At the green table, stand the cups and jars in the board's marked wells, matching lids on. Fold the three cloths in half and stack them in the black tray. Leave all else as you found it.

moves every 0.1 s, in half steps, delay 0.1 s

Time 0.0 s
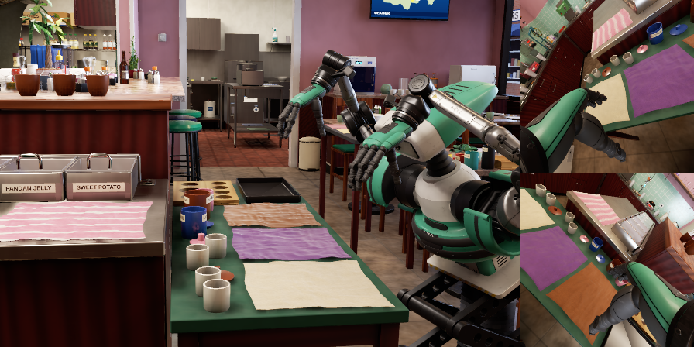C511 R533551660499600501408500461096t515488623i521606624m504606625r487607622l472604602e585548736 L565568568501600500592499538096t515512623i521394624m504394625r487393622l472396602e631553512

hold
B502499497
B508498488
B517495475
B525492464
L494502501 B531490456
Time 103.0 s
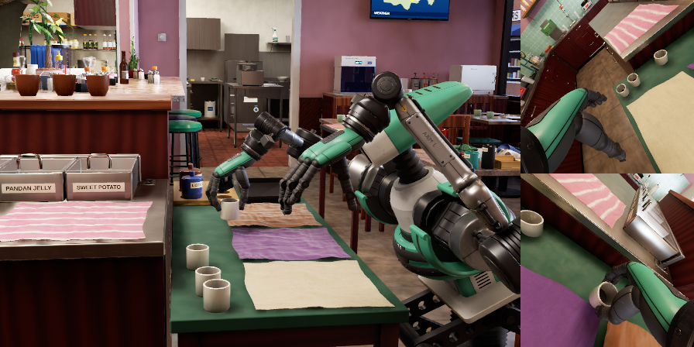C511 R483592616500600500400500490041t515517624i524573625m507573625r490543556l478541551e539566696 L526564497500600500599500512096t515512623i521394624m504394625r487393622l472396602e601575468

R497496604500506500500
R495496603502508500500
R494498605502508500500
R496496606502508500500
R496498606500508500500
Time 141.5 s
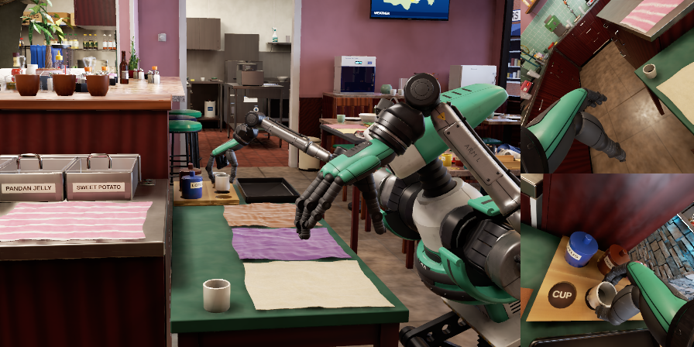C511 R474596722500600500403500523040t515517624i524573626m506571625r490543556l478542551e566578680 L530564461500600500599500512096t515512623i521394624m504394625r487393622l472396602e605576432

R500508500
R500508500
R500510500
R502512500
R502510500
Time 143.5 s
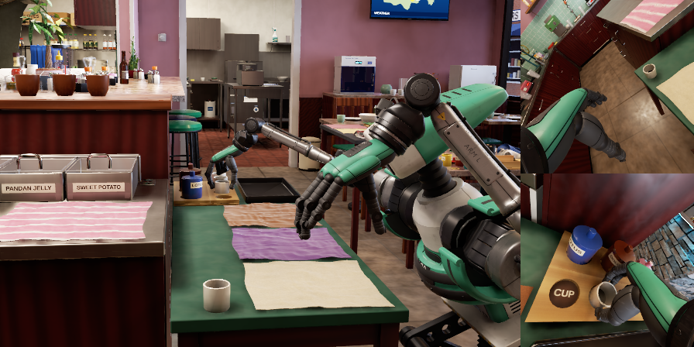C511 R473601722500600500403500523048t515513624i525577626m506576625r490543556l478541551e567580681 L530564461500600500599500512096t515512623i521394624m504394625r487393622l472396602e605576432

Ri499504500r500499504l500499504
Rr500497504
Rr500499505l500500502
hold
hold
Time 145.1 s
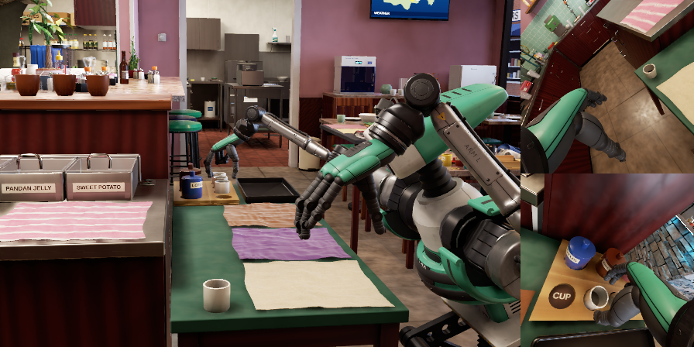C511 R474591721500600500403500523062t515508624i524586626m507585625r490540566l479539559e564576679 L530564461500600500599500512096t515512623i521394624m504394625r487393622l472396602e605576432

R519490416
R520492412
R518492412
R517492409498498500500
R515494399498494500500
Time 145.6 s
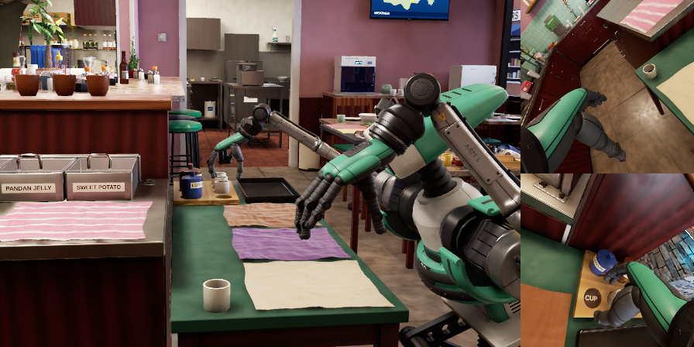C511 R478589701499600501403499523062t515508624i524586626m507585625r490540566l479539559e575581684 L530564461500600500599500512096t515512623i521394624m504394625r487393622l472396602e605576432

R512498386498492500500
R507498379499490498500
R506500378499488498500
R505498380498488500500
R509500381498488500500e485492494
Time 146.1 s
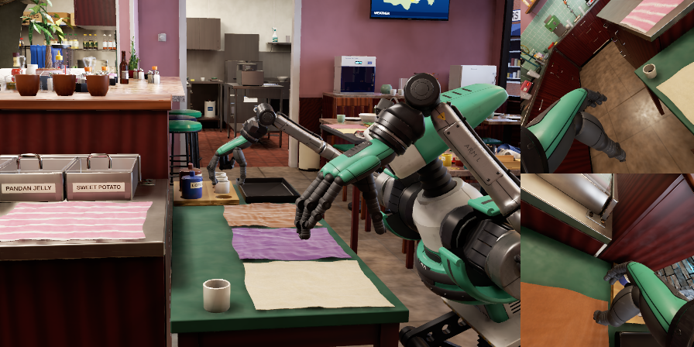C511 R481588672500600501401500516062t515508624i524586626m507585625r490540566l479539559e577582685 L530564461500600500599500512096t515512623i521394624m504394625r487393622l472396602e605576432

R509498381498488500500e479488493
R507498379498488500500e474484490 Le504496501
R507500381498490500500e464486486
R505500380499490498500e461484483 Le500502502
R507500381499488498500e456484478
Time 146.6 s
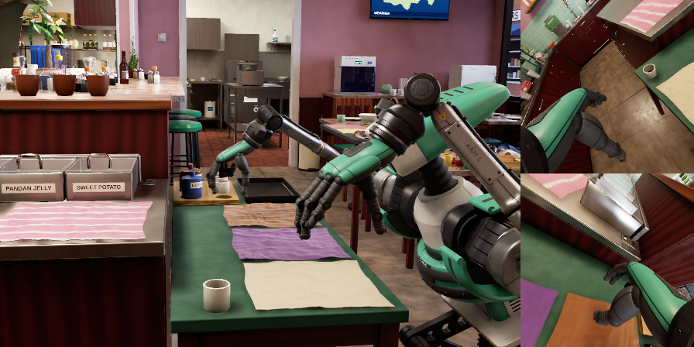C511 R483588642500600500400499506062t515508624i524586626m507585625r490540566l479539559e572579683 L530564461500600500599500512096t515512623i521394624m504394625r487393622l472396602e606575432

R507498381500488500500e452480475
R507498381500488500500e450478468
R507498381498490500500
R509498383498490500500
R507498381498490500500
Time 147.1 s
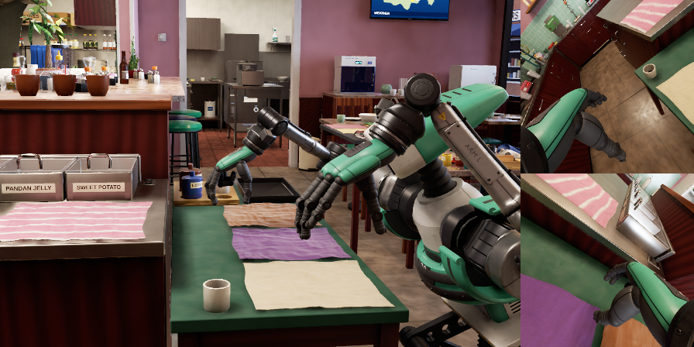C511 R484588612500600500400500497062t515508624i524586626m507585625r490540566l479539559e559574676 L530564461500600500599500512096t515512623i521394624m504394625r487393622l472396602e605575432

R507498381500488500500
R507498381500488500500e442474441
R509500383500488500500e447472436
R509498383498490500500e448474431
R509500381498490500500e450478423
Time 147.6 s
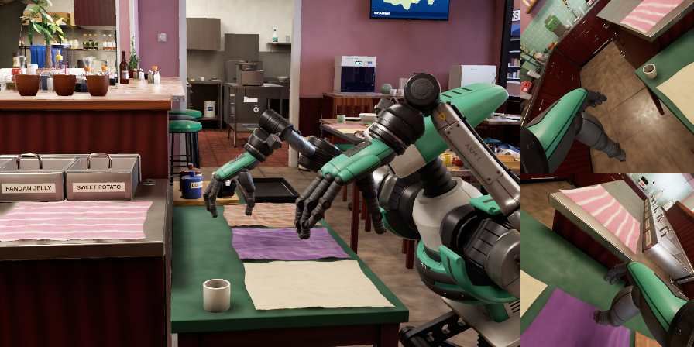C511 R486588581500600501401500487062t515508624i524586626m507585625r490540566l479539559e544568661 L530564461500600500599500512096t515512623i521394624m504394625r487393622l472396602e606575432

R507498381498490501500e455478418
R507498381500488502500e459480412
R507498382500488500500e463484409
R499500387498486500500e469488411
R492502391498482501500e477492415
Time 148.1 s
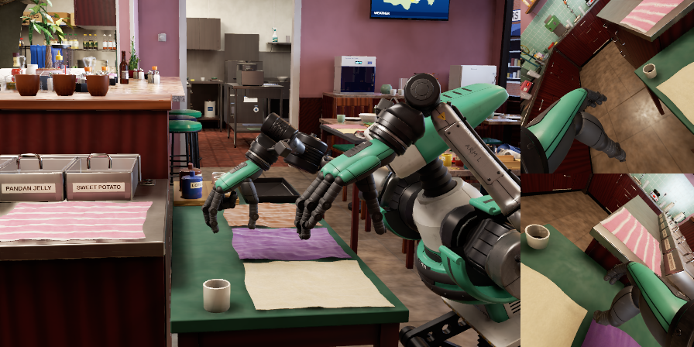C511 R488588551501600501403501477062t515508624i524586626m507585625r490540566l479539559e533563640 L530564461500600500599500512096t515512623i521394624m504394625r487393622l472396602e605575432

R489504395498480501500e482498418
R487504394498480501500e485500412
R487502394500480502500e491500406
R487504394500480502500e495506405
R488502393498480501500e503508406
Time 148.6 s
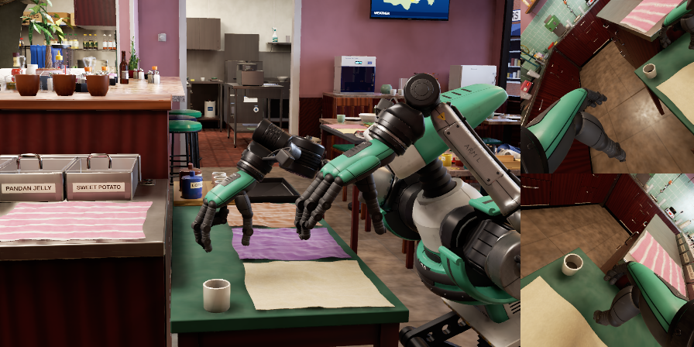C511 R485589524500600501408501461062t515508624i524586626m507585625r490540566l479539559e529562617 L530564461500600500599500512096t515512623i521394624m504394625r487393622l472396602e605576432

R488506399498482501500e509508408
R489504422498488501500e512502423
R492504447e514498450
R492502463e515488462
R495502468
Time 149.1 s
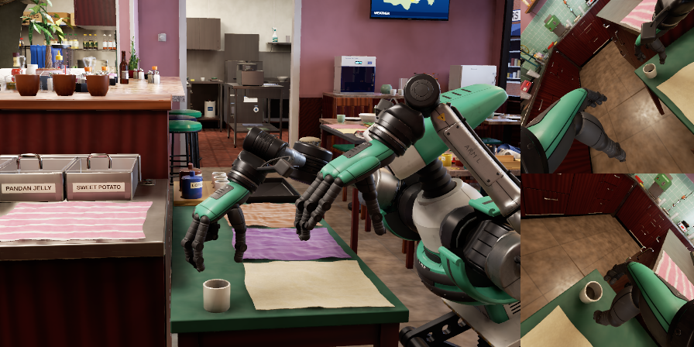C511 R483590504501600500412501452062t515508624i524586626m507585625r490540566l479539559e531562596 L530564461500600500599500512096t515512623i521394624m504394625r487393622l472396602e605576432

R499502479
hold
R498498501
hold
hold
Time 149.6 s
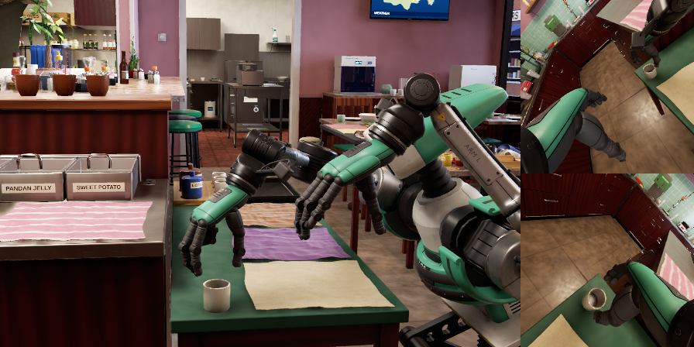C511 R482591500500600500412500452062t515508624i524586626m507585625r490540566l479539559e533561591 L530564461500600500599500512096t515512623i521394624m504394625r487393622l472396602e605576432

hold
R500510502
R500520502
R500526502
R500526502
R500530502
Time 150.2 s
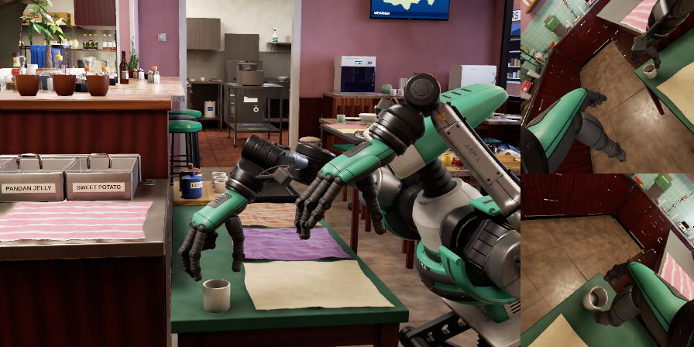C511 R482594500500600500412500452062t515508624i524586626m507585625r490540566l479539559e532563592 L530564461500600500599500512096t515512623i521394624m504394625r487393622l472396602e605576432

R500532502
R500532500
R500530500
R502520500
hold
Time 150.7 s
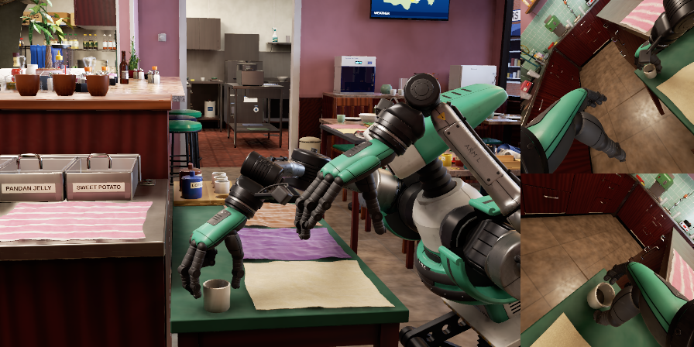C511 R482602500500600500412500452062t515508624i524586626m507585625r490540566l479539559e530566593 L530564461500600500599500512096t515512623i521394624m504394625r487393622l472396602e605576432

hold
hold
Rt500505500i500497500m500495500
hold
Rt500505500m500495500
Rt500504500i500497500m500495500
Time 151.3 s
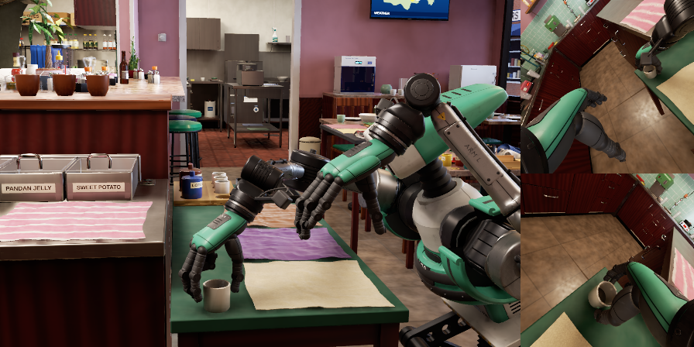C511 R482603501500600500412500452056t515511624i524584626m506582625r490540566l479539559e530567594 L530564461500600500599500512096t515512623i521394624m504394625r487393622l472396602e605576432

Rt500504500i500496500m500495500
Rt500504500m500495500
Rt500504500i500495500m500495500
Rt500504500i500494500m500495500
Rt500499500i500494500m500499500
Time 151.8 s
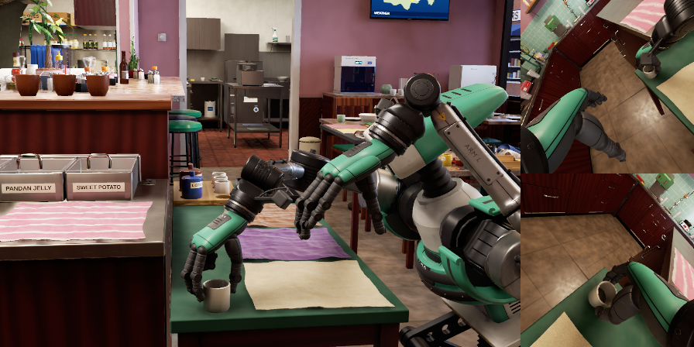C511 R482603501500600500412500452046t515516624i524579626m506575626r490540566l479539559e530567594 L530564461500600500599500512096t515512623i521394624m504394625r487393622l472396602e605576432

Ri500493500
Rt500505499i500498499m500497499
Rt501512499i500497499m500495499r500500498l500500498
Rt502518497i499495498m500493498r500500497
Ri499493499l501500497
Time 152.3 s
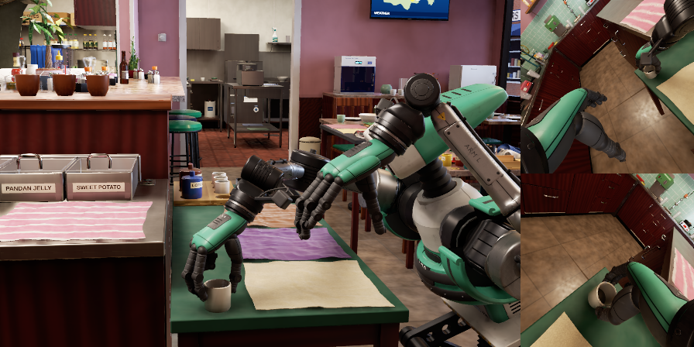C511 R482603501500600500412500452042t515516624i524575626m506573625r490540565l479539559e530567594 L530564461500600500599500512096t515512623i521394624m504394625r487393622l472396602e605576432

Ri499491499m500492498r500500497
Rr500500497l501500498
Rt501514498l500500498
Rr500500497l500500498
hold
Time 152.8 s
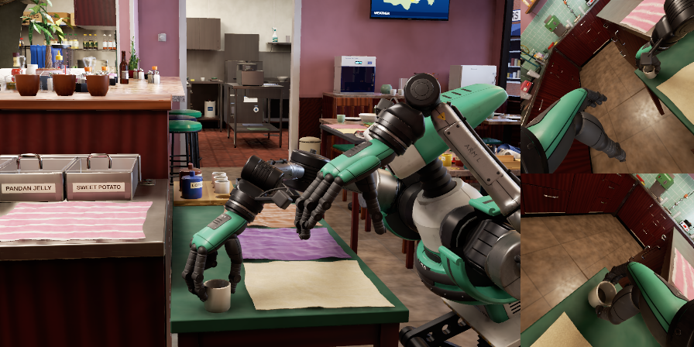C511 R482603501500600500412500452041t515518624i524574626m507573625r491540561l479539555e530567594 L530564461500600500599500512096t515512623i521394624m504394625r487393622l472396602e605576432

R500496500t501516497i499492498r500501497l500501498
R501486502
R503472505
R505464505r499501498l500501498e506480501
R506464512e506474510
